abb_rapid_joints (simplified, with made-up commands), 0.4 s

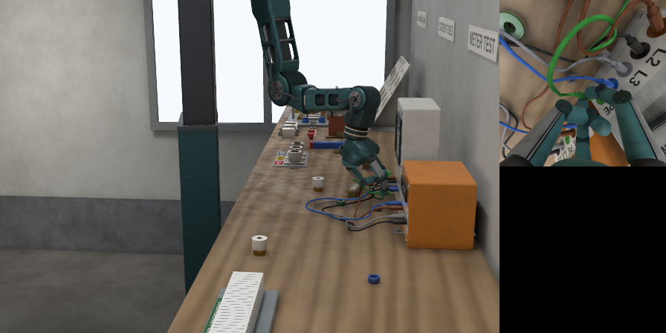R joints 51 8 89 -8 -106 -41, 344 -276 903, 47 -9 -88, 86 -17 47, 19, tips 0 30 105, 11 6 150, -10 6 149. Torso joints 841. Base. Camera -57 -1872 1398, 4 97 -25, 100 -5 -2
MoveAbsJ [50.9,7.7,89.3,-7.7,-106.0,-41.4], v10, fine, tool0;
g_MoveTo 19.3;
Set_thumb [0.0,29.8,105.4];
Set_index [11.2,6.5,149.9];
Set_middle [-9.7,5.6,149.4];
Set_torso [841.2];
Set_base [0.0,0.0,0.0];

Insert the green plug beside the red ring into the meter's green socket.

MoveAbsJ [50.2,8.7,88.1,-7.6,-105.9,-40.7], v20, fine, tool0;
g_MoveTo 15.9;
Set_thumb [0.0,29.9,105.9];
Set_index [-7.6,-4.4,136.3];
Set_middle [8.9,-5.2,135.8];
